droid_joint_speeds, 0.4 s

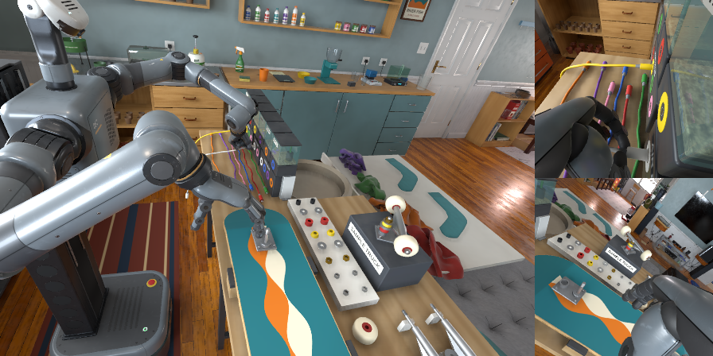R joints -20 84 49 107 -91 83 -173, 445 -421 1175, 0 0 -100, 100 0 0, 96, tips 17 -13 122, 29 106 123, 6 107 125, -18 107 121. L joints 87 60 -90 89 -108 91 4, 607 242 975, 57 3 -82, 50 -81 32, 0, tips 15 -38 106, 24 -53 110, 6 -45 64, -14 -43 56. Torso joints 666. Base. Camera 393 -826 1570, 24 79 -56, 97 -21 12

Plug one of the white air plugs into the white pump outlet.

[0.00, 0.00, 0.00, 0.01, 0.00, 0.00, 0.00, 0.00, 0.000, 0.000, 0.000, 0.000, 0.000, 0.000, 0.000, 0.000, 0.000, 0.000, 0.000, 0.000, 0.06, 0.09, 0.03, 0.12, 0.04, 0.08, 0.00, 0.91, -0.003, 0.047, 0.017, 0.005, -0.057, 0.017, 0.000, 0.000, 0.024, 0.000, 0.008, 0.028, 0.000, 0.000, 0.000, 0.000]
